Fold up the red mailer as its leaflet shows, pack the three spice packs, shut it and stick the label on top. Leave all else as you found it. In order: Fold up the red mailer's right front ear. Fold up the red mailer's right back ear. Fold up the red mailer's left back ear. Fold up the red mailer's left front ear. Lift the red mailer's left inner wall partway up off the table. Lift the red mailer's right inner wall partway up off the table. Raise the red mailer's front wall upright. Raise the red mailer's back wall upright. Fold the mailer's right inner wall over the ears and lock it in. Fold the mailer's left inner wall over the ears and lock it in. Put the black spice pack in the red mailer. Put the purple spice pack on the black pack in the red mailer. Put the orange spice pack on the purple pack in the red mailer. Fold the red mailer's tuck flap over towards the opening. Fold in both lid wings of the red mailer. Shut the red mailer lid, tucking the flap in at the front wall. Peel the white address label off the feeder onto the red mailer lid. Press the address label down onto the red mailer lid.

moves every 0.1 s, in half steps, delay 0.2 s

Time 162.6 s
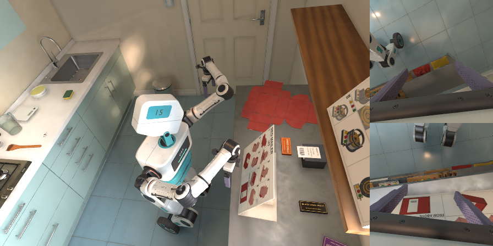C547 R515796411500600500545500589128e460742362 L497796589500600500545500590128e519737518

hold
R500496500 L500496500
R500488500e500488500 L500488500e500488500
R500476500e500474500 L500476500e500474500
R500466500e500464500 L500466500e500464500
R500458500e500460500 L500456500e500460500
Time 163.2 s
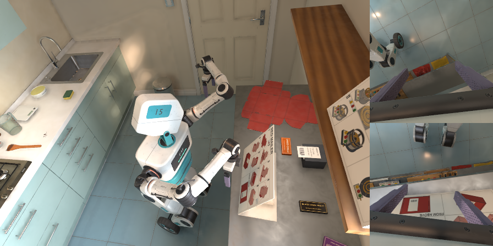C547 R515794411500600500545500589128e460741362 L497794589500600500545500590128e519736518

R500448500e500456502 L500448500e498456500
R500452500e500456502 L500454500e498458500
R500460500e500460500 L500460500e500460500
R500462500e500460500 L500462500e500460500
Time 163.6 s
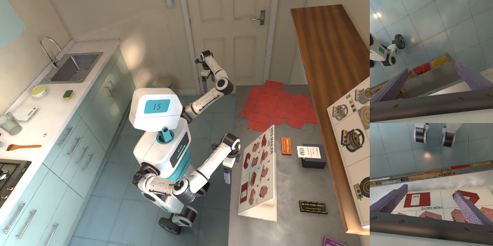C547 R515784411500600500545500589128e460732362 L497784589500600500545500590128e519727518

R500460500e500460500 L500460500e500460500
R500458500e500460500 L500460500e500460500
R500462500e500462500 L500462500e500462500
R500464500e500462500 L500462500e500462500
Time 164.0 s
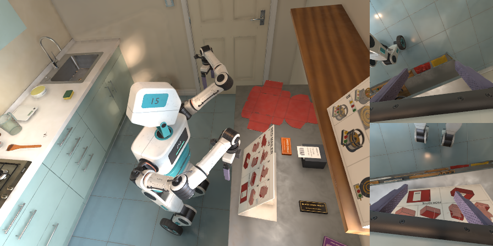C547 R515775411500600500545500589128e460723362 L497775589500600500545500590128e519718518

R500462500e500462500 L500462500e500462500
R500460500e500462500 L500462500e500462500
R500462500e500462500 L500464500e500462500
R500464500e500462500 L500462500e500462500
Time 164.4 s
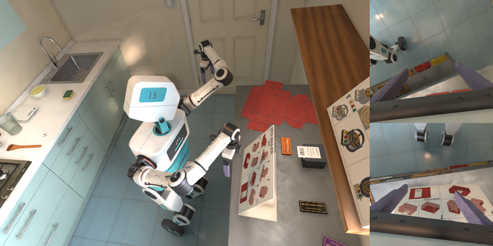C547 R515766411500600500545500589128e460714362 L497766589500600500545500590128e519710518

R500464500e500462500 L500464500e500462500
R500464500e500462500 L500464500e500462500
R500464500e500464498 L500464500e502464500
R500472500e500466496 L500470500e502464500
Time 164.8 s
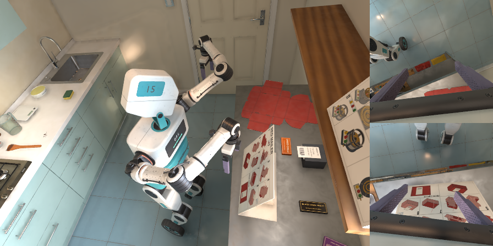C547 R515758411500600500545500589128e460706362 L497758589500600500545500590128e519701518

R500484500e500476496 L500484500e502474500
hold
hold
hold
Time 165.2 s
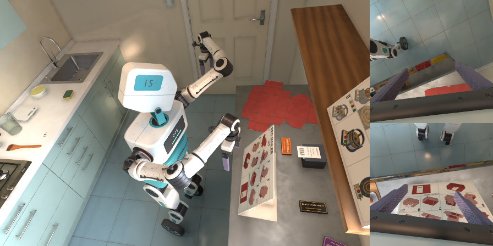C547 R515753411500600500545500589128e460698362 L497753589500600500545500589128e519694518

hold
L500498500
hold
R500500504502502500500
R501502510504504500500
R502506518510506499500
